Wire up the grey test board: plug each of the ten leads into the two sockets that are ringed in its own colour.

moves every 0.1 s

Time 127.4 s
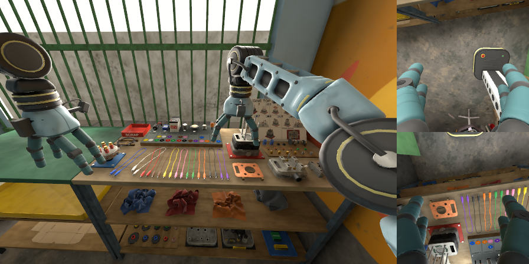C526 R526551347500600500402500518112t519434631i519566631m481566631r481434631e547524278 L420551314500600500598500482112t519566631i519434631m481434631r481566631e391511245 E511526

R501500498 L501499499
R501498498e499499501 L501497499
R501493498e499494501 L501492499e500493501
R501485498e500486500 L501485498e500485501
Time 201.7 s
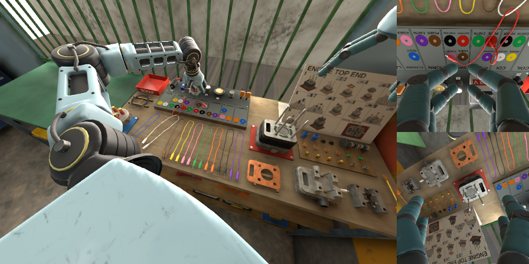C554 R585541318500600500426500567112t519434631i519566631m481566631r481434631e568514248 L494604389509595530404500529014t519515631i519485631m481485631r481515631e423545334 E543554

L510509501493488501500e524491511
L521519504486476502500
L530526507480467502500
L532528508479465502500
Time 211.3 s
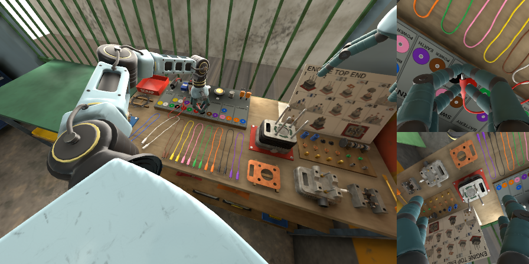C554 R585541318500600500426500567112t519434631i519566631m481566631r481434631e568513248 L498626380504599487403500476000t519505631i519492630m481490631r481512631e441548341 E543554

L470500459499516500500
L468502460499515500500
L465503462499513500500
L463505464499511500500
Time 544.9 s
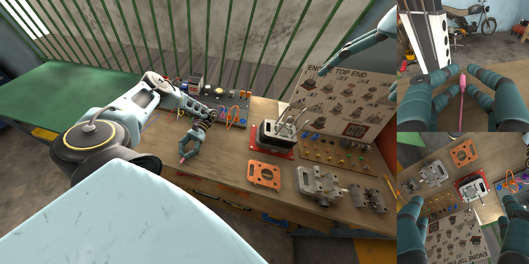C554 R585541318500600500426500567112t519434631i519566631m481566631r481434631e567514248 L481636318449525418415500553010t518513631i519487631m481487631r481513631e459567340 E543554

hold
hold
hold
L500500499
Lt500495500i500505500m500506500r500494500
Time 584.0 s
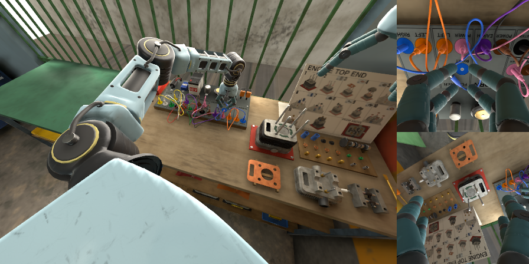C554 R585541318500600500426500567112t519434631i519566631m481566631r481434631e567514248 L532621385503599510404500529015t518516631i519484631m481485631r481515631e467545342 E543554

hold
hold
L500496498
L500491498
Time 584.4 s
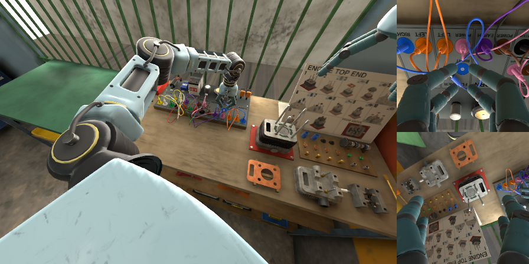C554 R585541318500600500426500567112t519434631i519566631m481566631r481434631e567513248 L532621385503599510404500529015t518516631i519485631m481485631r481515631e466545342 E543554

L500477497502500500500
L499463495505500499500
L498458492509500498500
L496461489513500496500
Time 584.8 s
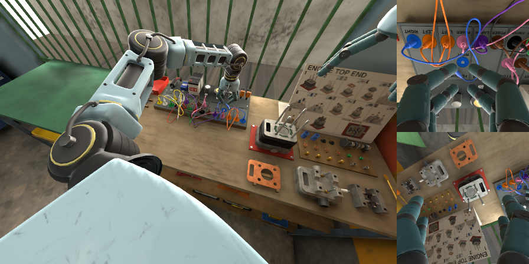C554 R585541318500600500426500567112t519434631i519566631m481566631r481434631e567513248 L532611384504599515404500529015t518516631i519485631m481485631r481515631e462540342 E543554

L496472488514500496500
L497481489512500496500
L499490492508500498500e491491498
hold
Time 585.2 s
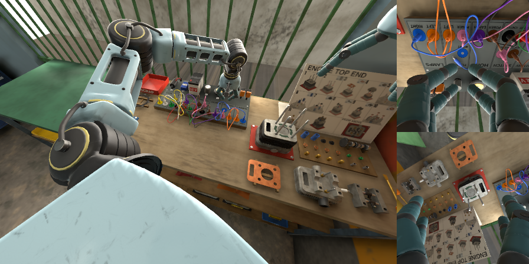C554 R585541318500600500426500567112t519434631i519566631m481566631r481434631e567514248 L531604382508596528404500529015t518516631i519485631m481485631r481515631e455536341 E543554

hold
hold
hold
L504508504494495500500t500502500i500498500m500498500r500502500
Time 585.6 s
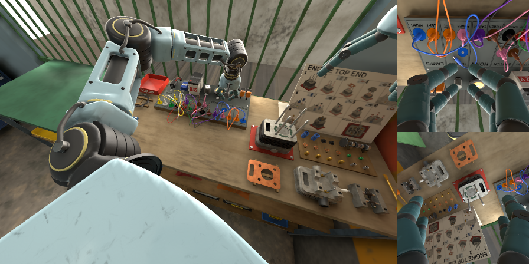C554 R585541318500600500426500567112t519434631i519566631m481566631r481434631e567514248 L531603381508595530404499529015t518516631i519485631m481485631r481515631e455534341 E543554

L510517509489491501500
L515525514485487501500t500501500
L517528515484486500500
L516528515484485499500
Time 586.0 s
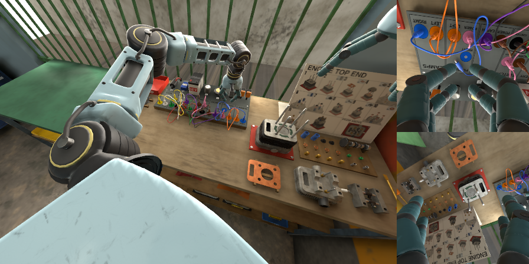C554 R585541318500600500426500567112t519434631i519566631m481566631r481434631e567514248 L535609385505598519402501519018t518517631i519483631m481483631r481517631e466540341 E543554

L514526513485486498500
L509518508490490498500
L505509503495495499500
hold
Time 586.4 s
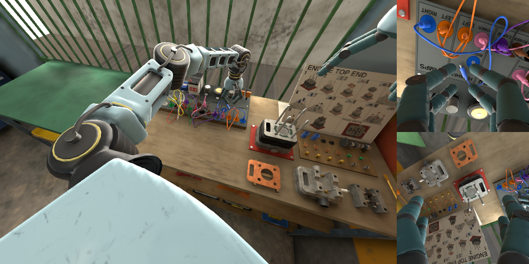C554 R585541318500600500426500567112t519434631i519566631m481566631r481434631e567513248 L539617389505600502400505503018t518517631i519483631m481483631r481517631e477547339 E543554

hold
hold
hold
R500502497
R500505497e500506501 L500498498e502503499
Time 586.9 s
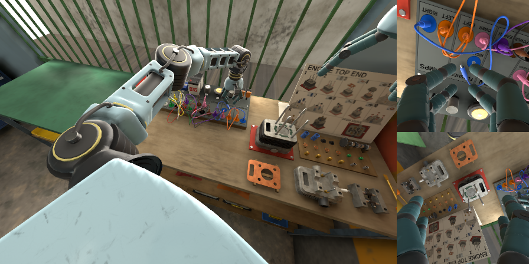C554 R585541318500600500426500567112t519434631i519566631m481566631r481434631e567513248 L539617389505600502400505503018t518517631i519483631m481483631r481517631e478548339 E543554

R500510497e500511502 Le502505499
R499515496e499518502 Le501509499
R499519496e499523502 Le501511499
R499521496e500525502 Le500513499
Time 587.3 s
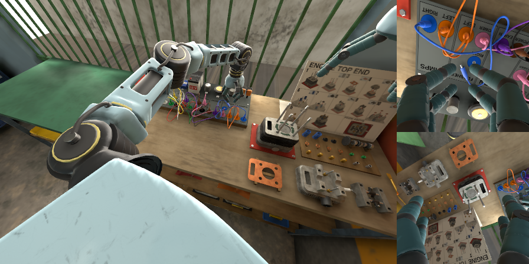C554 R585542318500600500426500567112t519434631i519566631m481566631r481434631e567513248 L539613389505600503400505503018t518517631i519483631m481483631r481517631e478545339 E543554

R500522497e500526502 Le501514499
R500521497e500525502 Le501514499
R500519497e499522502 Le502513499
R499515497e499518502 L500500498e503511499
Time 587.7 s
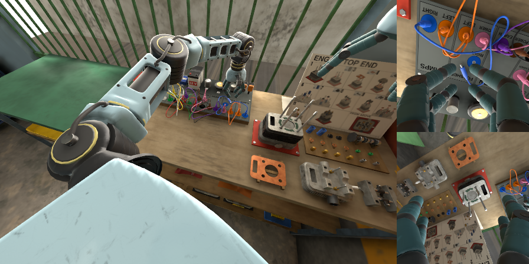C554 R585541318500600500426500567112t519434631i519566631m481566631r481434631e567514248 L539606389505600503400505503018t518517631i519483631m481483631r481517631e477542339 E543554

R499510497e499512502
Re500507502
hold
L499499498
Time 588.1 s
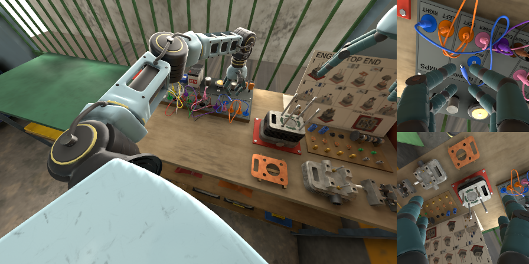C554 R585541318500600500426500567112t519434631i519566631m481566631r481434631e567513248 L539604389505600503400505503018t518517631i519483631m481483631r481517631e477541339 E543554

hold
hold
hold
L499511500
L499523501
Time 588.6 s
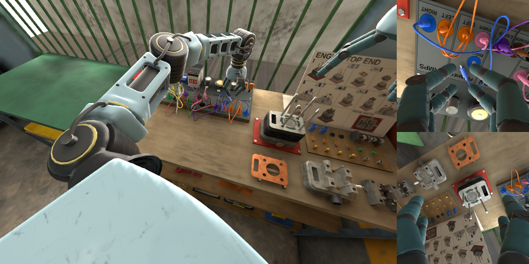C554 R585542318500600500426500567112t519434631i519566631m481566631r481434631e567513248 L539605389505600503400505503018t518517631i519483631m481483631r481517631e477542339 E543554

L499532503
R500500497 L499533503
L499528502
L499522500
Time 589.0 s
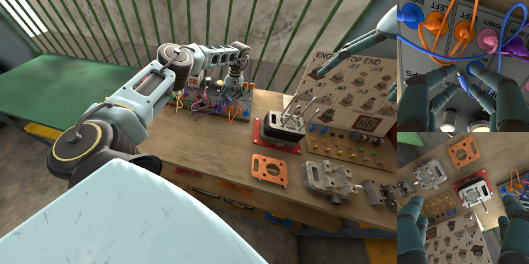C554 R585542318500600500426500567112t519434631i519566631m481566631r481434631e567513248 L539616391505600502400504503018t518517631i519483631m481483631r481517631e479547339 E543554

L500515499
L500510498
hold
hold
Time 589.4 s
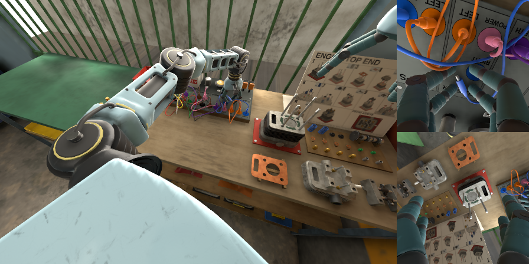C554 R585541318500600500426500567112t519434631i519566631m481566631r481434631e567514249 L539619391505600503400504503017t518516631i519483631m481483631r481517631e481550339 E543554

L500504498t500496501i500505500m500506500r500495500
hold
Li500505500m500506500r500495500
Lt501495500i500505500m500506500r500494500
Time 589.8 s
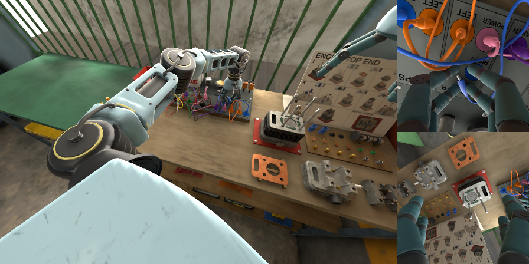C554 R585541318500600500426500567112t519434631i519566631m481566631r481434631e568514249 L539619391504600502400504503011t518514631i519487631m481488632r481513631e481550339 E543554

L502504498t501494500i500505500m500501500r500494500
Li500505500r500500499
Lt500495500i500505500r500500499
Lt500498500i500501500m500503499r500497499
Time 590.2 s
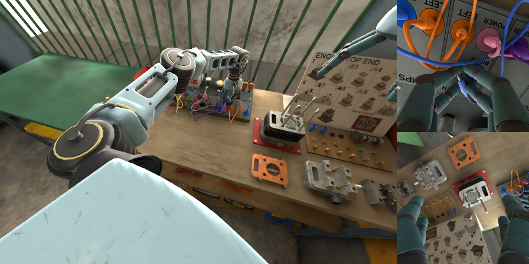C554 R585542318500600500426500567112t519434631i519566631m481566631r481434631e567514249 L539619391504600502400504503000t519508631i519493631m481488632r481513631e481550339 E543554

Lt500497499i500505498m500508497r500491498
Lt500496498i500507496m500511496r500488496
Lr500489496
hold
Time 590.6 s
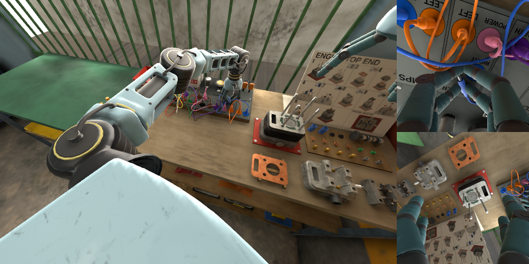C554 R585542318500600500426500567112t519434631i519566631m481566631r481434631e567514249 L539619391504600503400504503000t519507630i519494630m481490631r481511631e481550339 E543554

hold
L501501498
L501498498
L501495498
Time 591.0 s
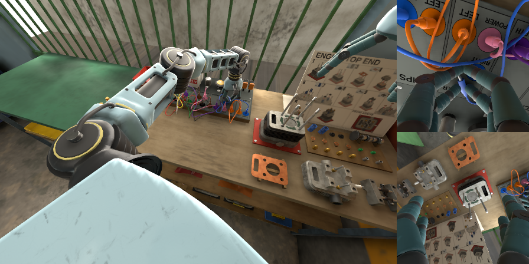C554 R585542318500600500426500567112t519434631i519566631m481566631r481434631e567514249 L539619391504600503400504503000t519507630i519494630m481490631r481511631e481550339 E543554

L500490498
L500480498
L499473499t500496498
L500476499
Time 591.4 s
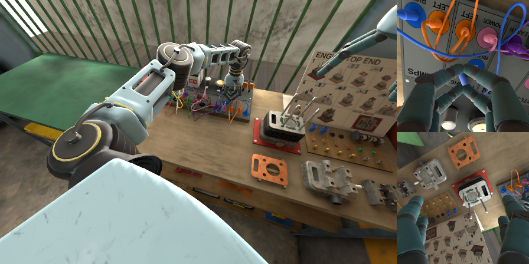C554 R585541318500600500426500567112t519434631i519566631m481566631r481434631e567513248 L539613391505600503400505503000t519506630i519494630m481494630r481506630e479547339 E543554

hold
hold
Lt500497499i500505498m500505498r500495498
Lt500499500i500503499m500502499r500498499
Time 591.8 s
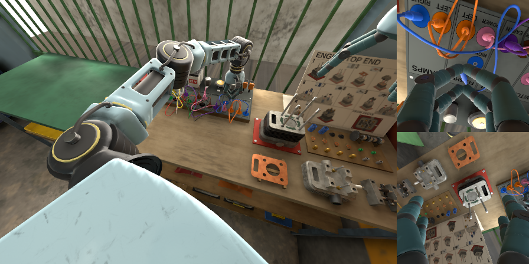C554 R585541318500600500426500567112t519434631i519566631m481566631r481434631e567513248 L539611391505600503400505503000t519506630i519494630m481494630r481506630e480546339 E543554

L500498497500496500500t500501500i500500499m500500499r500500499
L501497497499489501500t500505500i500495500m500495500r500505500
L502496497498484502500t500508501i500491501m500491501r500509501
L502496497498481502500t500508501i500491501
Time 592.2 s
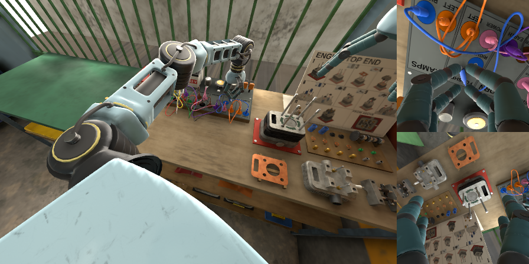C554 R585541318500600500426500567112t519434631i519566631m481566631r481434631e567513248 L540610391503600501400503491008t519513631i519488631m481488631r481512630e481546338 E543554

L503496496498482502500
L502496497498483502500
L501497497498488502500i500499500
L500498497
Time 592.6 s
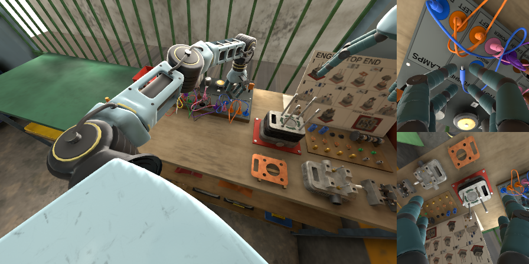C554 R585541318500600500426500567112t519434631i519566631m481566631r481434631e567513248 L540609391501600500403501474016t519516631i519484631m481485631r481516631e486547336 E543554

hold
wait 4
L499499497
hold
L498499497
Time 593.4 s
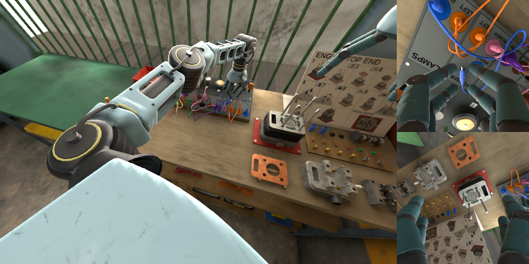C554 R585541318500600500426500567112t519434631i519566631m481566631r481434631e567513248 L540609391500600499404500473016t519516631i519484631m481484631r481516631e487547335 E543554

hold
hold
hold
L500510497500499500500
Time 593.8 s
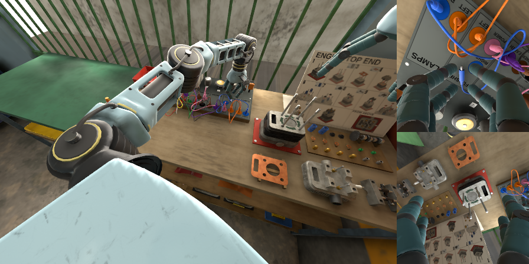C554 R585541318500600500426500567112t519434631i519566631m481566631r481434631e567513248 L540609391501600499404500473016t519516631i519484631m481484631r481516631e487547336 E543554

L501520498
L501525498
L501522498
L500517497
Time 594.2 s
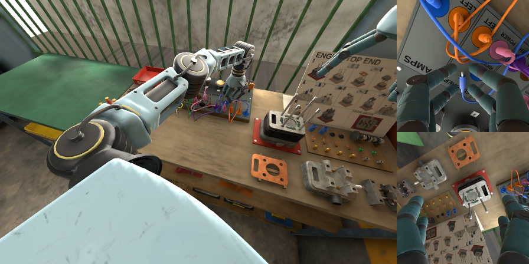C554 R585542318500600500426500567112t519434631i519566631m481566631r481434631e567513248 L541616391500600499404500472016t519516631i519484631m481484631r481516631e490552334 E543554

L499512497
L498506497
hold
L498502497m500499500
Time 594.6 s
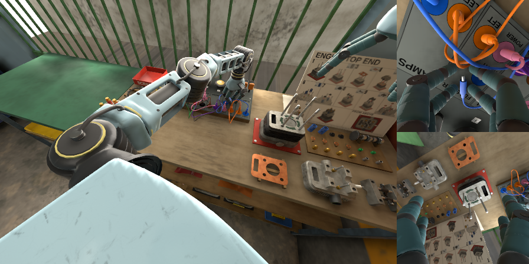C554 R585541318500600500426500567112t519434631i519566631m481566631r481434631e567513248 L541619391501600499404500472016t519516631i519484631m481484631r481516631e491554334 E543554

Lt500495500i500505500m500505500r500496500
hold
Lt500495500i500505500r500496500
Lt500495500i500505500m500505500r500496500
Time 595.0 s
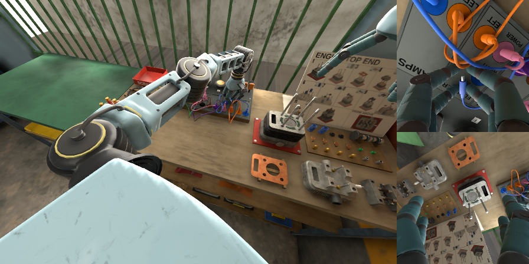C554 R585542318500600500426500567112t519434631i519566631m481566631r481434631e567514249 L541619391501600499404500472008t519512631i519488631m481487631r481512631e491554334 E543554

Lt500495500i500505500m500505500r500496500
Lt500494500i500505500m500501500r500500501
Lt500493499i500505500r500501500
Lt500498498i500503498m500506498r500495498
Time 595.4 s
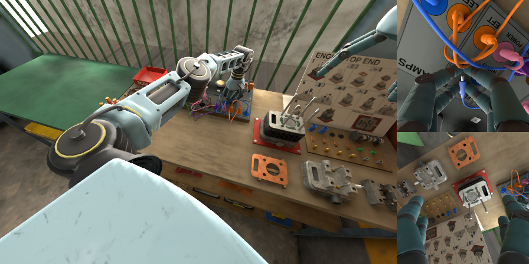C554 R585542318500600500426500567112t519434631i519566631m481566631r481434631e567514249 L541619391501600499404500472000t519507632i519493631m481488631r481511631e491553334 E543554

Lt500497498i500505497m500508497r500492497
hold
hold
L498500497
L499498497
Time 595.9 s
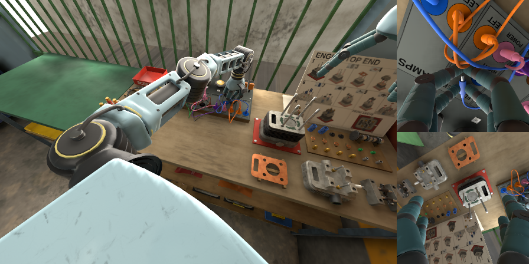C554 R585542318500600500426500567112t519434631i519566631m481566631r481434631e567514249 L541619391501600500404500472000t519507631i519494630m481489631r481511631e491553334 E543554

L499496497
L499494497
L498491497
L498488497t500499499i500503499m500506498r500495498
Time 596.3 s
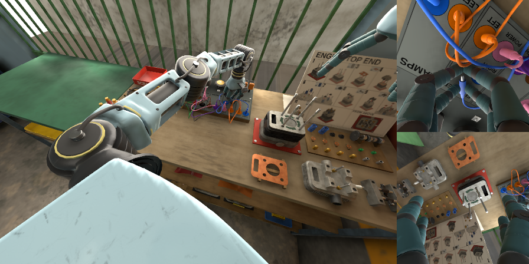C554 R585541318500600500426500567112t519434631i519566631m481566631r481434631e567513248 L541618391500600499404500472000t519507631i519494630m481489631r481511631e490552334 E543554

L498482497
L499476498
L498471498500502500500
L498467498500504500500
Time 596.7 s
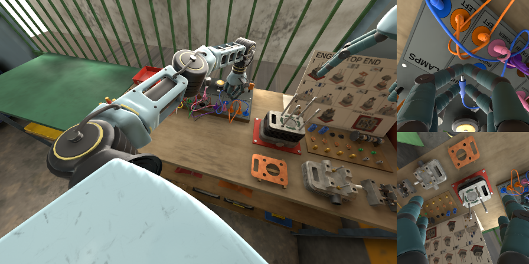C554 R585541318500600500426500567112t519434631i519566631m481566631r481434631e567513248 L541611391501600499404500472000t519507630i519494630m481489631r481511631e489549334 E543554

L497466498500507500500
L497469497500509500500
L497479497
hold
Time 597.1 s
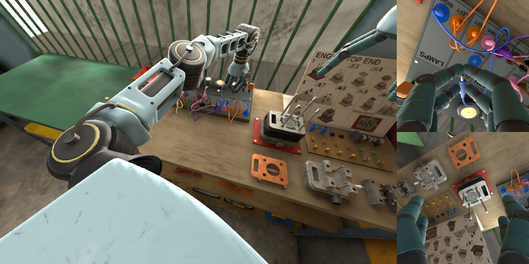C554 R585541318500600500426500567112t519434631i519566631m481566631r481434631e567513248 L540602391501600499402500479000t519507630i519494630m481489631r481511631e488544335 E543554

L498496497
hold
hold
hold
hold
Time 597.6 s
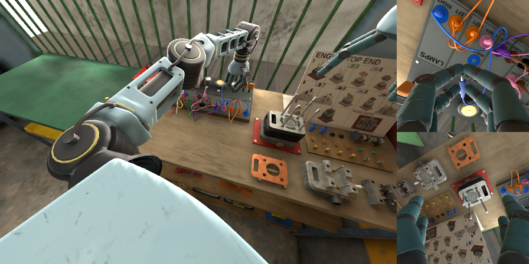C554 R585541318500600500426500567112t519434631i519566631m481566631r481434631e567513248 L540600391500600499402500481000t519507630i519494630m481489631r481511631e488544335 E543554

L499499497501501500500
Le504509499
Le504510499
Re500503502 L500499497500500500500e506516498
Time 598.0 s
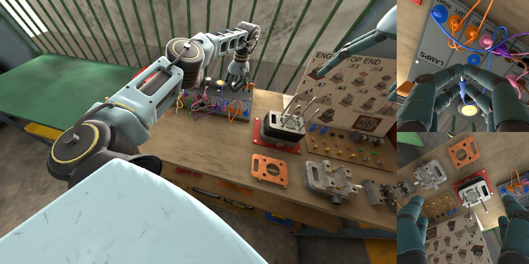C554 R585541318500600500426500567112t519434631i519566631m481566631r481434631e567513248 L540600391500600500402500482000t519507630i519494630m481489631r481511631e487543335 E543554

Le507518499
L495500491499501500500e487520507
Re499503502 L487500481500503501500e463515516
L483498471501506500500
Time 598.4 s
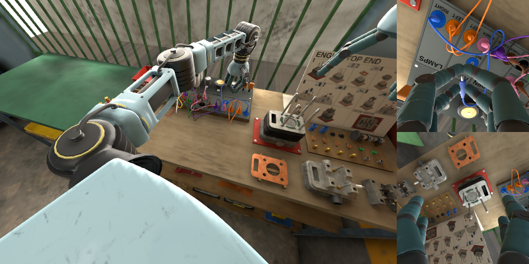C554 R585541318500600500426500567112t519434631i519566631m481566631r481434631e566514249 L539600389500600499401500483000t519507630i519494630m481489631r481511631e482548338 E543554

L478497462500508500500
L474497454500510500500
L472498447499511500500
L470498444499512500500
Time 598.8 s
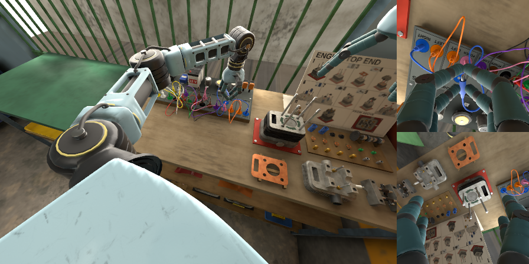C554 R585541318500600500426500567112t519434631i519566631m481566631r481434631e567514248 L531599374501600501400501495000t519507630i519494630m481489631r481511631e462551342 E543554

L469499442498512501500
L468499442498513501500
L469502443498513501500
L469506443498513501500
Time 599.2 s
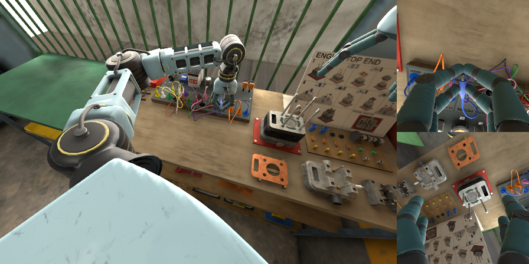C554 R585541318500600500426500567112t519434631i519566631m481566631r481434631e567514248 L520599355501600501400501510000t519507630i519494630m481489631r481511631e447552342 E543554

L472510446498512501500
L475514452498510501500
L478516458498509501500e480522492
L478520458498509501500e484541489
